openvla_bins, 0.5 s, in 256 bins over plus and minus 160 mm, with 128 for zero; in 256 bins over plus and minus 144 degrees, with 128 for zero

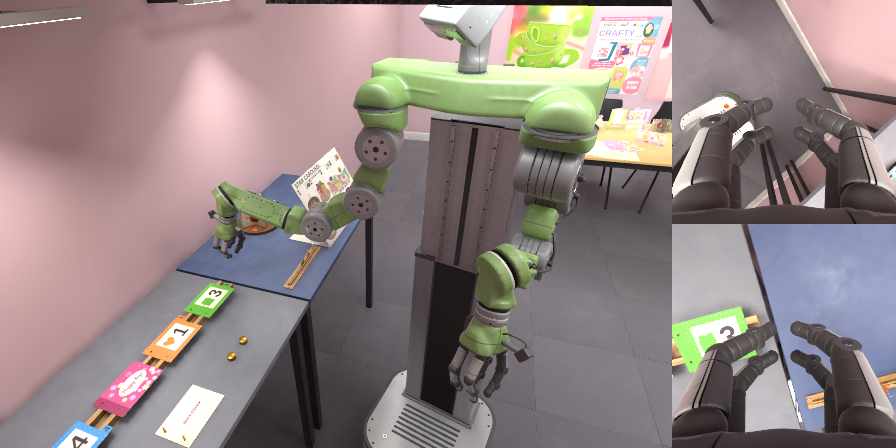R -378 93 1426, -14 73 67, 56 -50 66, 14, tips 18 -15 146, 18 15 146, -18 15 146, -18 -15 146. L 273 324 794, -12 96 26, -85 4 -52, 24, tips 19 20 147, 18 -20 146, -18 -20 146, -18 20 146. Base. Camera 952, -4 -85 -53

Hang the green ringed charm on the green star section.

209 129 164 130 147 151 29 128 128 128 128 128 128 128 128 128 128 128 128 129 128 128 128 128 128 49 128 128 128 128 128 128 128 128 128 128 128 128 128 128 128
